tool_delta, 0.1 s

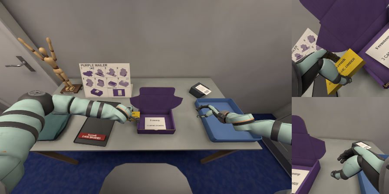R 319 508 330, -65 74 18, 27 0 96, 36, tips 12 15 105, 18 63 106, 3 64 105. L -99 566 345, 0 100 0, -3 0 -100, 55, tips 13 -7 105, 17 -78 107, 3 -73 105. Base. Head 0 45. Camera 685, 0 74 67, 100 0 0

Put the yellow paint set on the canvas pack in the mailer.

R500500500t500500500i500500500m500500500 L552498499500500498485t500483499i500502500m500508499 E500501
